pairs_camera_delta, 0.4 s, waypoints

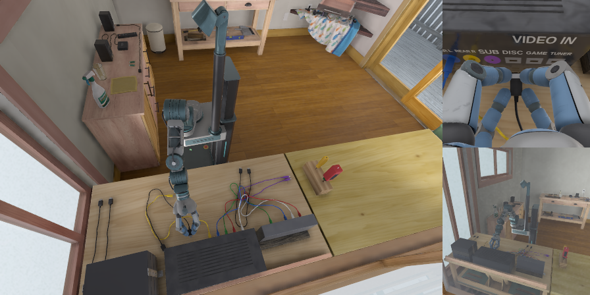R -147 383 926, 16 98 13, -83 6 55, 28, tips 0 -22 156, 20 0 155, 0 25 157, -25 0 157. Base. Camera 1083, 7 -57 -82

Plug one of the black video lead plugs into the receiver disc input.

position x=+7 y=+5 z=+9 rotation rx=-0.5 ry=+1.0 rz=+2.0 grip=-15 thumb thumb_x=+0 thumb_y=+1 thumb_z=+0 index index_x=+0 index_y=+0 index_z=+0 middle middle_x=+0 middle_y=-4 middle_z=-2 ring ring_x=+5 ring_y=+0 ring_z=-2 | base forward=+0 left=+0 turn_left=+0.0
